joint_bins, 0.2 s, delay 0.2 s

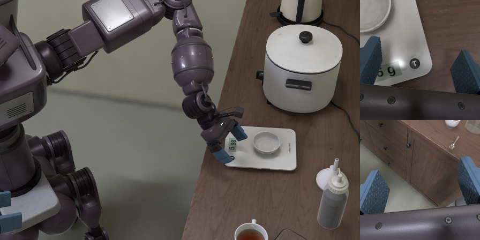R joints 52 39 -2 128 -87 71 -37, 561 -91 267, 12 95 -29, 95 -3 30, 94. L joints -26 94 23 120 33 -48 -94, 551 566 71, 62 34 -71, 48 -87 1, 94. Torso joints 146. Camera 1498 -161 1422, -60 35 -72, 53 85 -3

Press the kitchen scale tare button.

128 128 128 128 128 128 128 255 128 128 128 128 128 128 128 146 128
